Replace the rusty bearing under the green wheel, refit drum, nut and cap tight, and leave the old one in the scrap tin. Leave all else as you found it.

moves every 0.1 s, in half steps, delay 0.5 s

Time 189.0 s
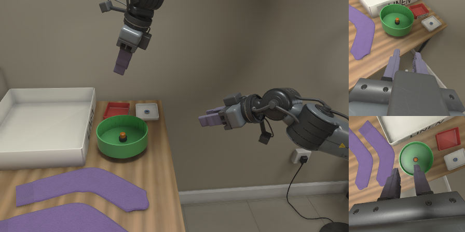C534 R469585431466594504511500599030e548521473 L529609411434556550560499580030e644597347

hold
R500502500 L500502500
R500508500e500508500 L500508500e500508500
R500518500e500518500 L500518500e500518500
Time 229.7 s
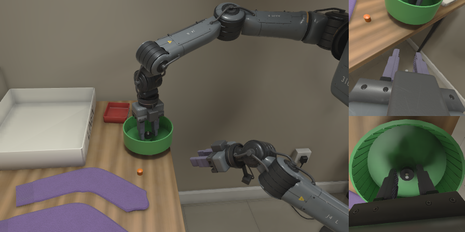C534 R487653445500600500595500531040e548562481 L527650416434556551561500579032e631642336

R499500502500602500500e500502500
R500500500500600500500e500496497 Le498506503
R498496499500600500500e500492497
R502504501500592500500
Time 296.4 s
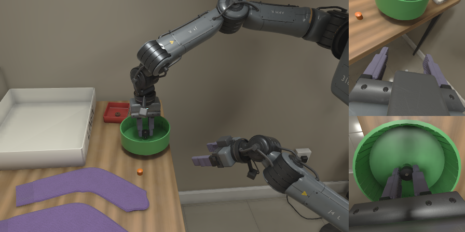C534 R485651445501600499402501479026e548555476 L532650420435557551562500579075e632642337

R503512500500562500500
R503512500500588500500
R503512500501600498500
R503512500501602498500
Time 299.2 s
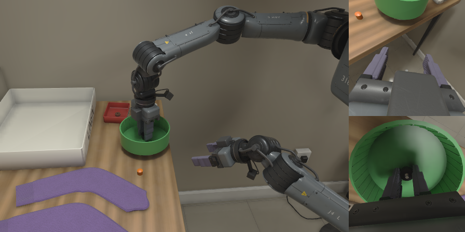C534 R485653445500600499559499419025e548563478 L532650420435557551562500579075e632643337

R503508500
R501504498
R500500497498500499514
hold
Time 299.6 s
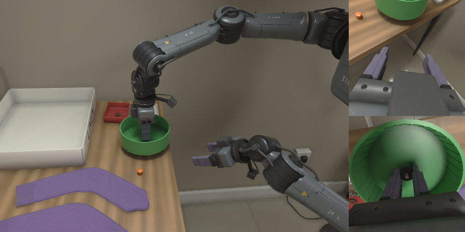C534 R485653445500600499518499402025e548563477 L532650420435557551562500579075e632642337

hold
hold
hold
hold
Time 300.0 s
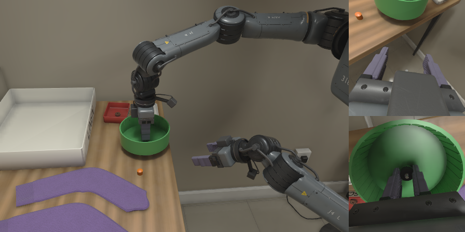C534 R485653444500600499517499402025e548563477 L532650420435557551562500579075e632642337

R500500500500492500500
R500500500500456500500
R500500500500418500500
R500500500499402502500
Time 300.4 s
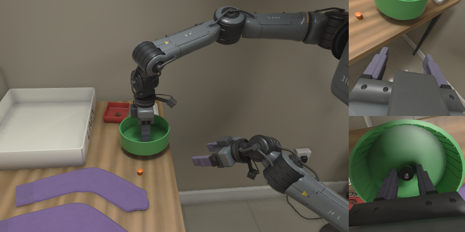C534 R485653444500600499517499402039e548563477 L532650420435557551562500579075e632642337

R500500500499398502500
R499500502500398503500e500474500
R500500500500398503500
R500500500500398500500e498490496
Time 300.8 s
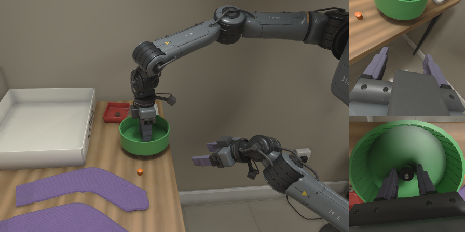C534 R485653444501600499540499408039e548563477 L532650420435557551562500579075e632642337

R500500500500396500500e497500498
R500500500500398503500e500502503
R500500500500398503500 Le500502500
R499502502500396500500e498500499
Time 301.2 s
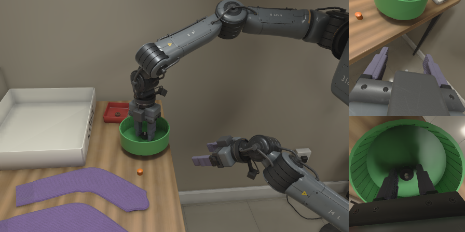C534 R485653444500600499593500462039e548559476 L532649420435557551562500579075e632642337

R500500500500396500500e500504497
R500496500499398502500
R500500500499398502500e500500503
R499502502502398501500e497508500
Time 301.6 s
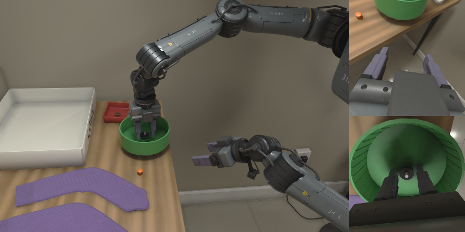C534 R485653444500600499592501538039e548557476 L532649420435557551562500579075e633641337

R502502501502398501500
R500498500499396502500e500496503
R500498500499396502500e499504504
R500502500500398500500e500506500 Le503498500
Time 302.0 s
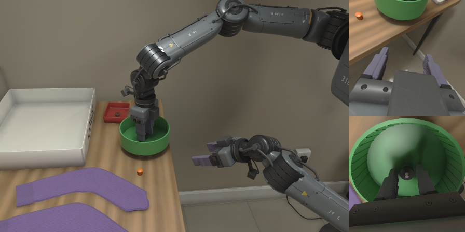C534 R485653444500600499537501593039e548556476 L532649420435557551562500579075e632642337

R500502500500398500500e498502499
R500502500500396500500e497500500
R498496499499396502500e499498502
R498498499499396502500
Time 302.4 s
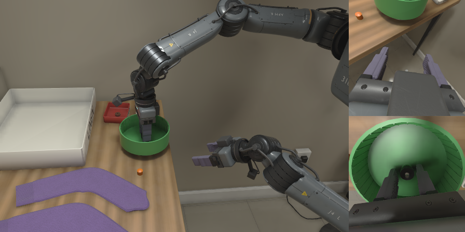C534 R485653444500600499461501592039e548557476 L532649420435557551562500579075e632643337

R500502500499404502500e500490500
R502502501500440500500
hold
R500500500
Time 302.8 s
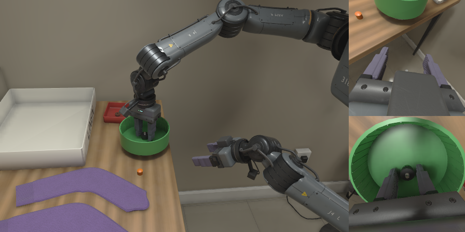C534 R485653444500600499407501538039e548557476 L532650420435557551562500579075e632643337

hold
hold
hold
R500506500502500501500
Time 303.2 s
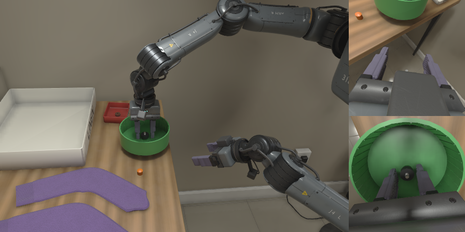C534 R485653444501600499402500482039e548556476 L532650420435557551562500579075e633642337

R500510500503500502461
R500508500
hold
hold
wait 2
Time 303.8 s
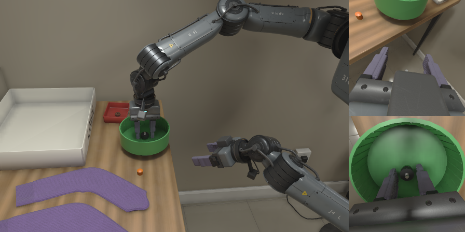C534 R485653444500600499402500483039e548556475 L532650420435557551562500579075e633642337

R500500500500502500500
R502504501500516500500
R502510501500534500500
R502510501500562500500
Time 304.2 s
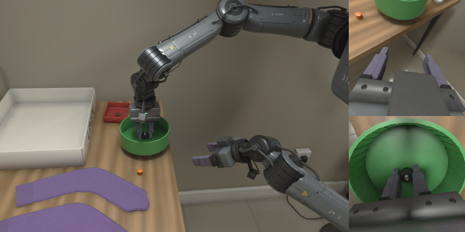C534 R485654444500600500401500483025e548556475 L532650420435557551562500579075e633642337

R502510501500588500500
R502510501500600500500
R503510500500602500500
R503510500500602500500
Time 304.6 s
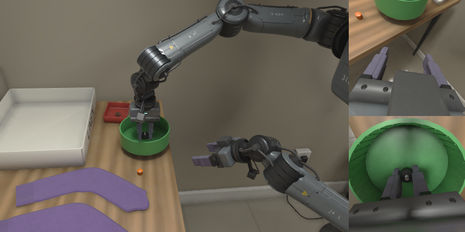C534 R485655444500600500400500491025e548557475 L532650420435557551562500579075e633642337

R503510500499602502500
R503510500499602502500
R503510500500602500500e500508500
R503510500500602500500e498502499
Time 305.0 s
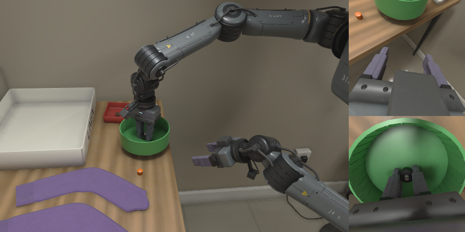C534 R485655444500600500416500554025e548561475 L532650420435557551562500579075e633642337

R503510500500604500500e500504500
R503510500500602500500e500502500
R503510500500602500500e500506503 Le501496498
R503510500499602502500e501506506
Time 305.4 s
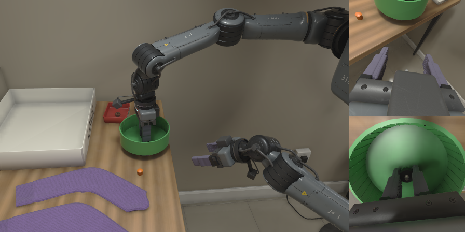C534 R485655444500600500476500597025e548565476 L532650420435557551562500579075e633642337

R503510500500602500500e500502500
R503510500500602500500e500506500 Le500502500
R503510500499602502500e501506506
R503510500500602500500e500506503 Le501496498
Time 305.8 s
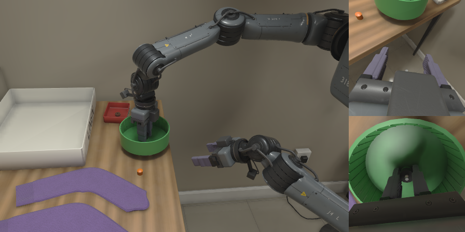C534 R485655444500600500551500586025e548564476 L531650420435557551561500579075e632643337

R503510500500602500500e502506501
R503510500499602502500e501504506
R503510500500602500500e500504503 Le500498500
R503510500500602500500e502506501
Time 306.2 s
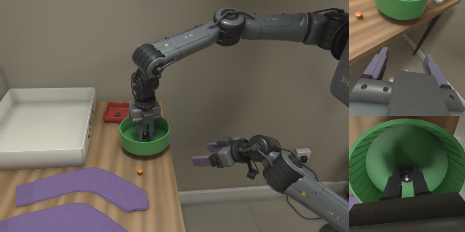C534 R485655444500600500596500526025e548565476 L532649420435557551562500579075e632643337

R501508498499602502500e498504506
R501508498499602502500e499504504
R501508498500596500500e501504498
R501508498500560500500e501504498
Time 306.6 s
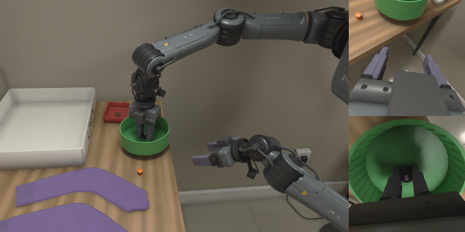C534 R485655444500600500588500452025e548565476 L532649420435557551562500579075e633642337

hold
hold
hold
R500504500
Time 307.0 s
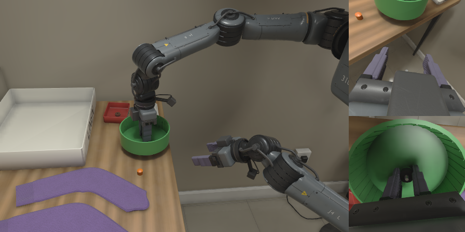C534 R485655444500600500530500405025e548565476 L532649420435557551562500579075e632642337

R500498500500502500514
hold
hold
hold
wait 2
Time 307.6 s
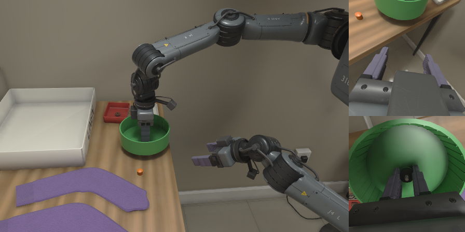C534 R485655444500600500513500401025e548565476 L532650420435557551562500579075e632642337

R501500498500492500500
R500500500502456501500
R500500500502418501500
R500500500500400500500
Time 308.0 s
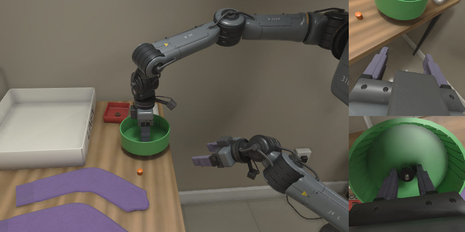C534 R485654444500600500513500401039e548565476 L532649420435557551562500579075e632642337

R500500500500396500500
R500500500500396500500e501474498
R500500500500398500500
R500500500501398498500
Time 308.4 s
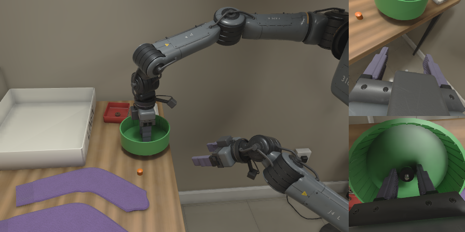C534 R485654444499600501535501406039e548564476 L532650420435557551562500579075e632642337

R500500500501398498500e498498496
R500498500500398500500e500504503
R500500500500398500500
R498500499500396500500e498502499
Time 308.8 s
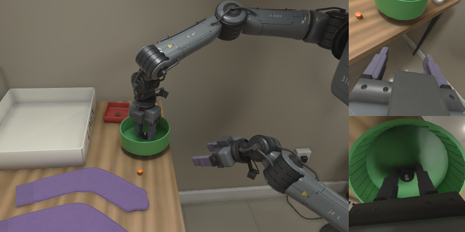C534 R485654444499600500591501459039e548560476 L532650420435557551562500579075e632642337

R500502500500396500500
R502500501500398500500e499500504
R500498500500398500500e499502502
R499500502500398500500e499500502
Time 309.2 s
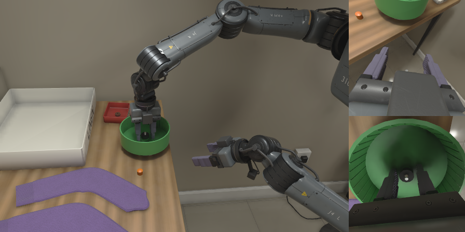C534 R485654444500600500594500534039e548558476 L532649420435557551562500579075e632643337

R500502500502396501500e499498502
R500500500502396501500e499498502
R500500500500398500500e502504501
R500500500501398498500e500504497
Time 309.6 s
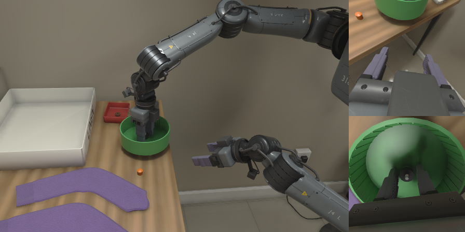C534 R485654444500600500533500594039e548558476 L532650420435557551562500579075e632642337

R500500500500396500500e500498500
R500500500500396500500e502500501
R500500500500398500500e502504501
R500500500500398500500
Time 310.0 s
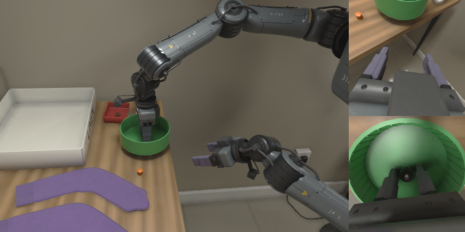C534 R485654444499600500465499594039e548557476 L532650420435557551562500579075e633642337

R498498499500404500500e500494497
R500502500501440498500
R500502500500480500500
hold
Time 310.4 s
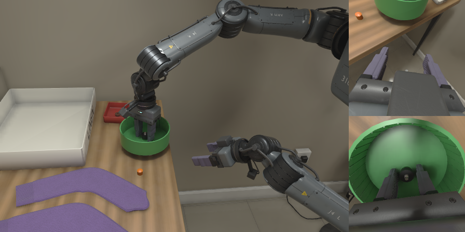C534 R485655444500600500409499542039e548558476 L532650420435557551562500579075e632642337

R502498501500500500500
hold
hold
hold
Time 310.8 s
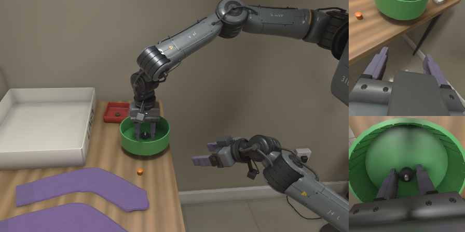C534 R485655444500600500401500487039e548558475 L532650420435557551562500579075e632643337

R501500498500500500461
hold
R500500500
hold
hold
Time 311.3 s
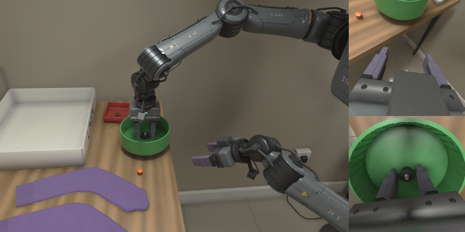C534 R485654444500600500401500487039e548557476 L532650420435557551562500579075e632643337

hold
R500500500500504500500
R502506501500516500500
R502510501500534500500
R503512502500562500500
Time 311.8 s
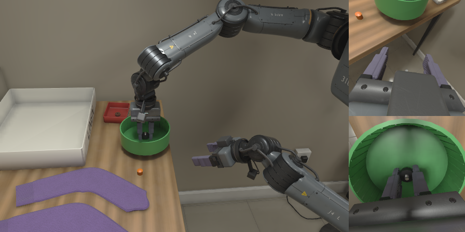C534 R485654444500600500401500487025e548557476 L532650420435557551562500579075e632643337

R503512502500588500500
R503512502498600499500
R504510501500602500500
R504510501500602500500
R504510501498602499500
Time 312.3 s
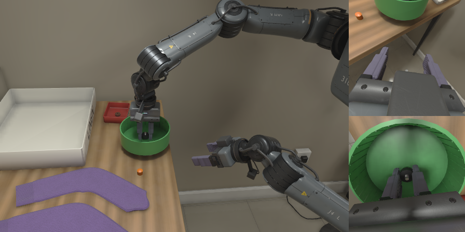C534 R485654444500600500400500500025e548558476 L532649420435557551562500579075e632643337

R504510501500602500500e500512500
R504510501500602500500e500502500
R504510501498602499500e500502497 Le502502501
R504510501500602500500e500506503
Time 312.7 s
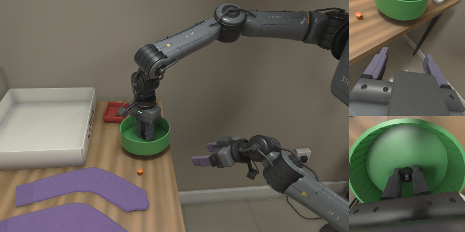C534 R485654444500600500424499565025e548562477 L531650420435557551562500579075e632643337

R504510501500602500500e500506503
R503510500500602500500e501502498
R503510500500602500500e500508500
R503510500500602500500e503506500
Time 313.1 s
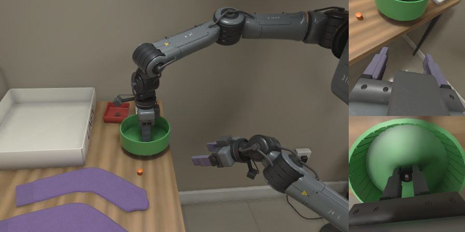C534 R485654444500600500490500600025e548564477 L531649420435557551562500579075e633641337

R503510500500602500500e500502500
R503510500500602500500e502506501
R503510500500602500500e500506500
R503510500500602500500e500502500
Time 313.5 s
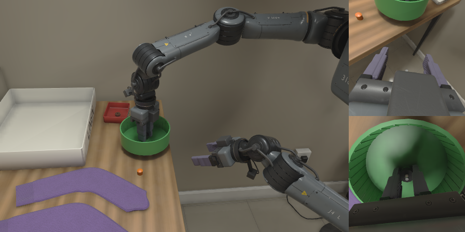C534 R485654444500600500562500578025e548564477 L531650420435557551562500579075e633642337

R503510500500602500500e500506500
R503510500500602500500e502506501
R503510500500602500500e497502500
R503510500500602500500e497506500
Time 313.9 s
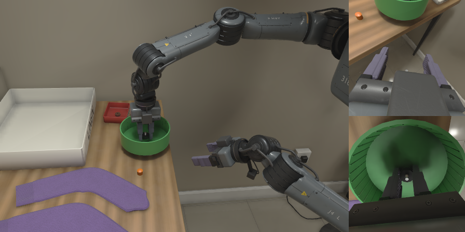C534 R485654445500600500599500513025e548564477 L532650420435557551562500579075e632642337

R503510500500602500500e497506500
R503510500500596500500e502504501
R503510500500560500500e502504501
hold
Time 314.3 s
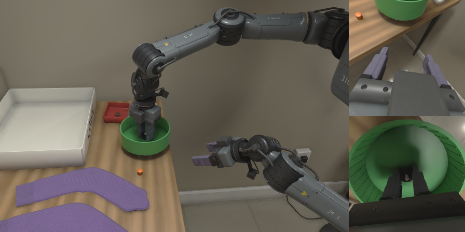C534 R485654445500600500580500440025e548564477 L532650420435557551562500579075e632642337

R502510501500504500500
hold
R502508501
R500504500
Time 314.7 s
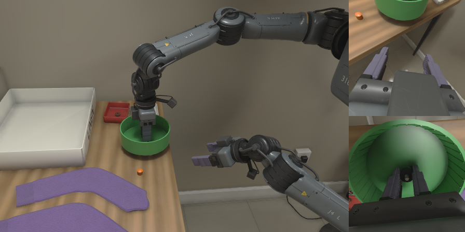C534 R485655444500600500518500402025e548564477 L532650420435557551562500579075e632642337

R500500500500500500514
R500498500
hold
hold
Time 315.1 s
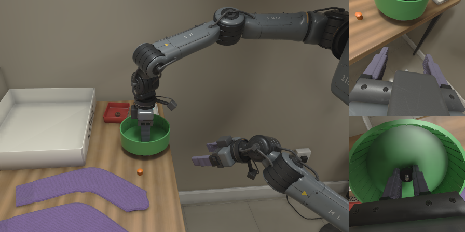C534 R485655444500600500509500400025e548564477 L532650420435557551562500579075e633642337

hold
hold
R500502500500492500500
R500502500500456500500
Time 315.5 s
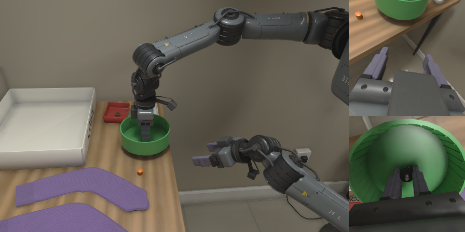C534 R485655444500600500509500400025e548564477 L532650420435557551562500579075e633642337

R501500498500418500500
R500498497500400500500
R500500500500398500500
R500500500500398500500e501474496
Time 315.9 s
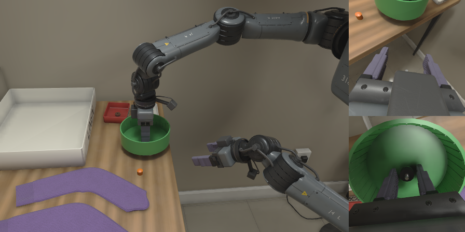C534 R485654444500600500509500400039e548564477 L532650420435557551562500579075e633642337

R499500502500398500500
R500500500500398500500e498488499
R500500500500396500500e499502502
R500500500500398500500
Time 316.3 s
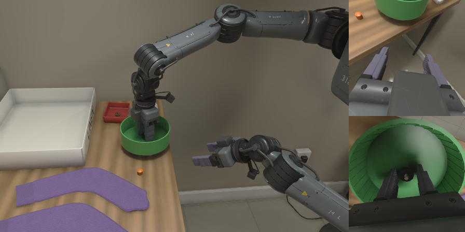C534 R485654444500600500565500424039e548562476 L532650420435557551562500579075e633642337

R500500500500398500500e499502502
R500498500500396500500
R500502500500396500500e498498503
R500500500500398500500e499504502
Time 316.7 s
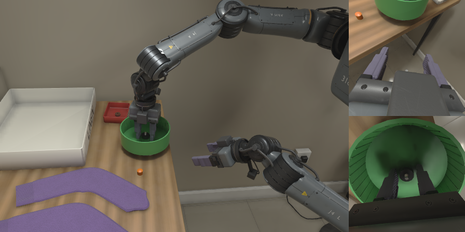C534 R485654444500600500600500492039e548558475 L532650420435557551562500579075e632642337

R502502501500398500500e500506503
R498500499500396500500e498500503
R500500500500396500500 Le501500498
R500498500500398500500e499498502
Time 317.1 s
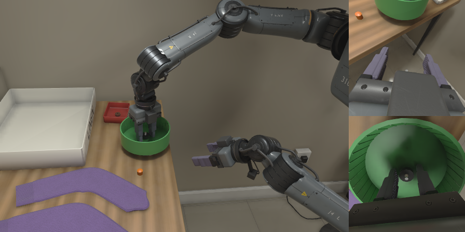C534 R485654444500600500576500565039e548558475 L532650420435557551562500579075e632643337

R498498499500398500500e499508502
R502504501500398500500
R500498500500396500500e498498503
R499500502500396500500
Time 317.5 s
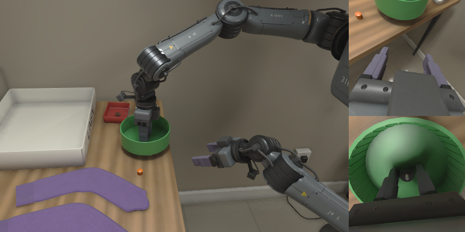C534 R485655444500600500508500600039e548558476 L532650420435557551562500579075e632643337

R500502500500398500500e499504502
R500500500500398500500e500506500 Le500502500
R502502501501404498500
R502500501501440498500e500502497
